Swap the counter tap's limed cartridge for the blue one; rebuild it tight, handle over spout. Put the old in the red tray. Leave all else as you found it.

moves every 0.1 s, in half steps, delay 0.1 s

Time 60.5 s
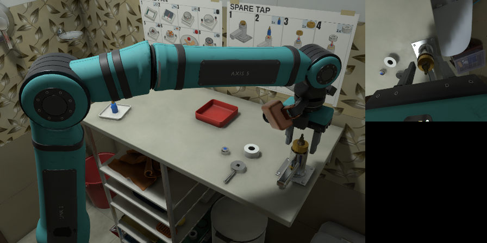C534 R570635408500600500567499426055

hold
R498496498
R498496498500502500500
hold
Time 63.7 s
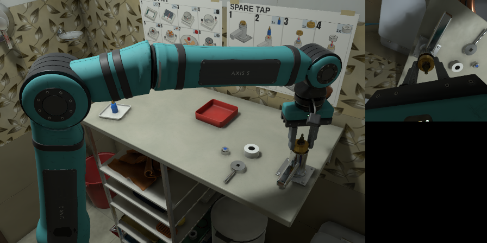C534 R570635408500600500401500488039

R498492500500362500500
R498492500500362500500
R498492500500360500500
R498492500500360500500
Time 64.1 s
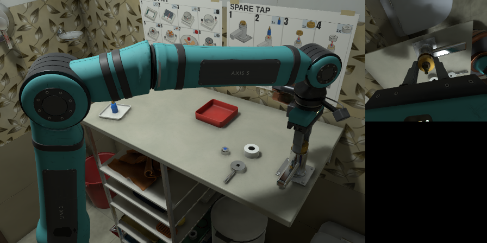C534 R570635408500600500442500418039

R498492500500386500500
R498492498500430500500
hold
hold
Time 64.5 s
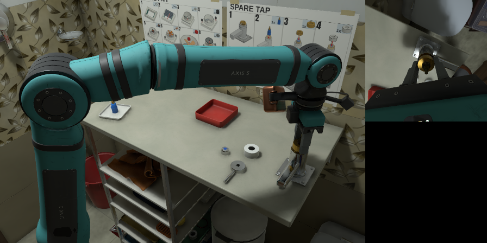C534 R570635408500600500500500400038

hold
hold
R498492500500546500516
R498494500500590500500
R496498499500626500500
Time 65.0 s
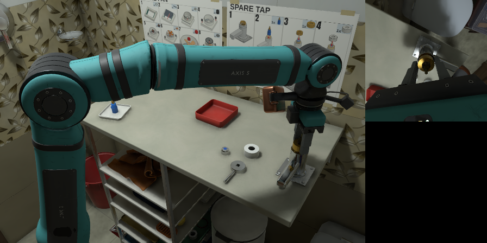C534 R570634408500600500496500400053

R496502499500632500500
R496502497500634500500
R498500498502634500500
R498500498502634500500
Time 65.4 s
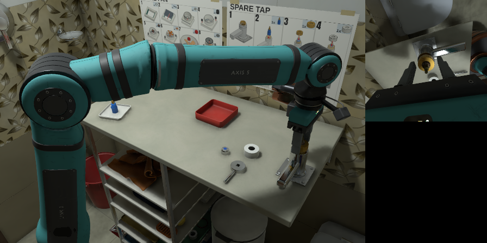C534 R570635408500600500428500431055

R498498500500634498500
R496498499500634500500
R498498500500634500500
R498498500500634500500
